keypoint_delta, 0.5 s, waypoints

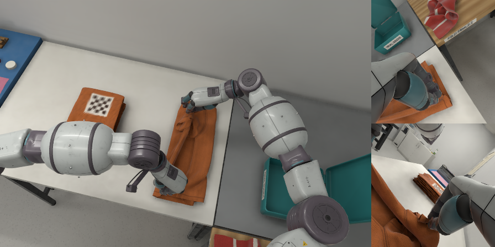R 82 885 538, -37 92 13, -93 -36 -11, 0, tips 19 48 153, 26 63 155, 6 63 154. L -7 922 252, -24 97 6, -95 -25 21, 0, tips 20 -51 153, 33 -58 154, 6 -62 156. Base. Camera 986, 6 88 47, 100 -7 0

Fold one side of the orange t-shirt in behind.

R432491514528508493527512500t506527489i503481492m501492496 L472497506515504497516502496t504475490i496514493m501510495 B500500500
